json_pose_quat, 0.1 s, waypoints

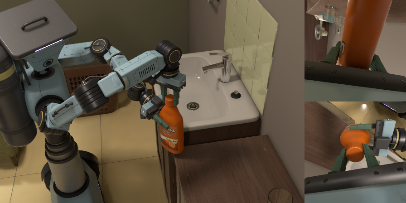R 460 -371 274, 0 0 -100, -59 80 1, 40. L 462 -375 169, 42 -87 -26, 90 44 0, 63. Camera 105 -1406 1141, 21 76 -62, 95 -31 -6
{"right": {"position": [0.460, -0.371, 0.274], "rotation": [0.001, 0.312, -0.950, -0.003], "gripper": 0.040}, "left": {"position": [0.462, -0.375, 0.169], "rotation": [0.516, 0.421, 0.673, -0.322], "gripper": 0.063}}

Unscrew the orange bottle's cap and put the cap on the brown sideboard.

{"right": {"position": [0.459, -0.370, 0.274], "rotation": [0.000, 0.354, -0.935, 0.002], "gripper": 0.030}, "left": {"position": [0.463, -0.375, 0.171], "rotation": [0.518, 0.418, 0.673, -0.323], "gripper": 0.057}}
